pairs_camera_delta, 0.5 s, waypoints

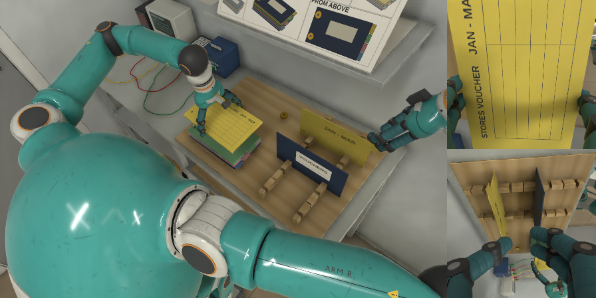R 334 -33 600, -22 24 95, -69 64 -32, 20, tips 0 -19 145, 12 18 147, -12 18 147. L -12 -97 873, 25 48 84, -72 67 -17, 126, tips 0 71 146, 12 -72 146, -12 -71 146. Base. Camera 786, -16 -57 -81

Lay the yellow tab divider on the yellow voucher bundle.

R: position x=+31 y=-24 z=+97 rotation rx=+0.2 ry=+0.7 rz=-0.5 grip=-1 thumb thumb_x=+0 thumb_y=+0 thumb_z=+0 index index_x=+0 index_y=+0 index_z=+0 middle middle_x=+0 middle_y=+0 middle_z=+0 | L: position x=-3 y=+25 z=+59 rotation rx=-3.7 ry=-4.8 rz=+1.4 grip=-15 thumb thumb_x=+0 thumb_y=-20 thumb_z=+5 index index_x=+0 index_y=+14 index_z=+4 middle middle_x=+0 middle_y=+14 middle_z=+4 | base forward=+0 left=+0 turn_left=+0.0
